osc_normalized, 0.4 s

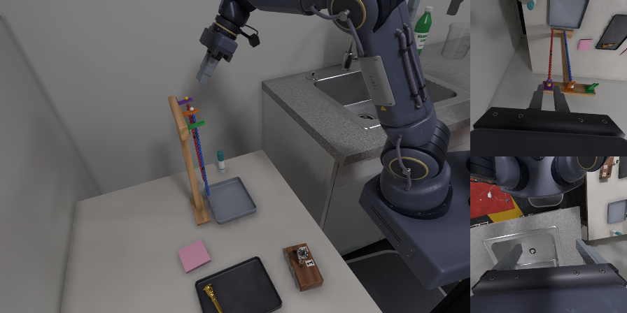R 308 25 538, 0 0 -100, 0 100 0, 110. L 391 601 431, -6 57 -82, -99 -11 0, 20. Camera -294 658 717, 76 -14 -64, -23 -97 -7

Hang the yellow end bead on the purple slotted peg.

[0.002, 0.000, -0.001, 0.000, 0.000, 0.000, -1.00, 0.018, -0.166, 0.119, 0.000, 0.000, 0.000, 0.63]
